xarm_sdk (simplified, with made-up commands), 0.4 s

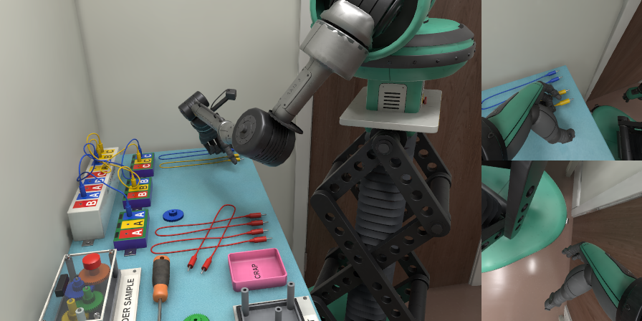R -21 -271 450, -68 -6 -73, 73 -6 -68, 96, tips 15 -12 123, 21 106 124, 4 106 125, -13 107 122, -28 104 102. L 402 -7 829, -48 -11 -87, -55 81 20, 47, tips 15 -5 124, 15 -90 124, 6 -44 74, -10 -40 66, -21 -39 60. Base. Camera -103 953 1319, 40 -81 -42, -90 -43 -3
right.set_servo_cartesian([-21.4, -270.5, 449.7, -137.1, 4.7, 89.7])
right.set_gripper_position(850)
right.move_thumb(15.0, -12.1, 123.0)
right.move_index(21.1, 105.7, 124.2)
right.move_middle(4.0, 106.4, 125.3)
right.move_ring(-12.5, 106.7, 121.6)
right.move_little(-28.2, 104.4, 102.2)
left.set_servo_cartesian([401.9, -6.8, 829.4, 167.0, -26.5, -140.0])
left.set_gripper_position(417)
left.move_thumb(14.5, -4.7, 123.5)
left.move_index(14.6, -89.9, 124.3)
left.move_middle(6.4, -43.6, 74.5)
left.move_ring(-9.9, -40.1, 66.0)
left.move_little(-21.2, -39.0, 59.7)
base.move(0.0, 0.0, 0.0)

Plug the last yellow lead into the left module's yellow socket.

right.set_servo_cartesian([-21.4, -270.4, 449.7, -137.1, 4.7, 89.7])
right.move_thumb(14.9, -12.0, 123.1)
right.move_index(21.1, 105.6, 124.3)
right.move_middle(3.9, 106.3, 125.3)
right.move_ring(-12.6, 106.7, 121.6)
left.set_servo_cartesian([397.5, -0.4, 820.8, 167.0, -26.6, -140.5])
left.move_thumb(14.7, -4.7, 123.5)
left.move_middle(6.1, -43.7, 74.5)
left.move_ring(-9.9, -40.1, 66.2)
left.move_little(-20.9, -39.1, 59.7)
